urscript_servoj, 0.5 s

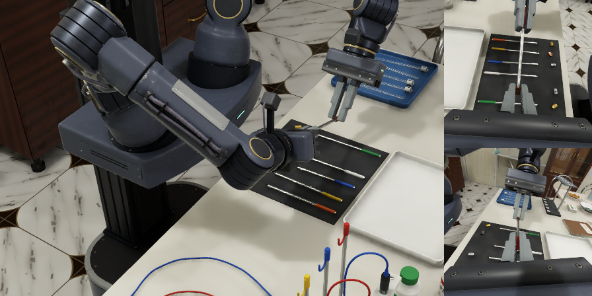R joints 32 32 23 99 40 68 -139, 459 -123 117, -1 94 -35, 96 11 27, 5. L joints 30 51 67 100 -38 51 -43, 459 -5 85, 0 -63 -78, -100 -1 0, 9. Torso joints 397. Camera 938 -1023 896, -47 62 -62, 82 57 -5
servoj([0.5545, 0.5671, 0.3990, 1.7292, 0.6933, 1.1881, -2.4347]) # right
rq_move(243) # right
servoj([0.5160, 0.8928, 1.1695, 1.7527, -0.6613, 0.8830, -0.7507]) # left
rq_move(234) # left
set_torso([0.397])

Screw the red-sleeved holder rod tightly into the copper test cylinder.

servoj([0.4139, 0.5419, 0.2073, 1.7316, 0.7800, 1.2416, -1.3804]) # right
rq_move(255) # right
servoj([0.5168, 0.8934, 1.1703, 1.7530, -0.6610, 0.8822, -0.7516]) # left
rq_move(255) # left
